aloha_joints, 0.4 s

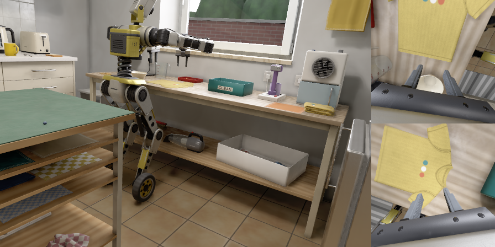R joints 81 42 -76 114 78 -89 37, 437 -120 953, 20 12 -97, 54 -84 1, 51. L joints 85 44 -80 109 84 -96 -25, 434 162 953, 9 0 -100, -100 -1 -9, 51. Torso joints 386. Base. Camera -1413 -1326 1121, 82 50 -28, 54 -84 8
[1.480, 0.760, -1.388, 1.909, 1.469, -1.670, -0.428, 0.47, 1.414, 0.731, -1.329, 1.987, 1.362, -1.559, 0.648, 0.46, 0.386, 0.000, 0.000, 0.000]

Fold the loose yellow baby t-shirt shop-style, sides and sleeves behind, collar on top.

[1.498, 0.759, -1.379, 1.909, 1.487, -1.685, -0.427, 0.47, 1.431, 0.730, -1.320, 1.986, 1.382, -1.574, 0.648, 0.46, 0.356, 0.000, 0.000, 0.000]
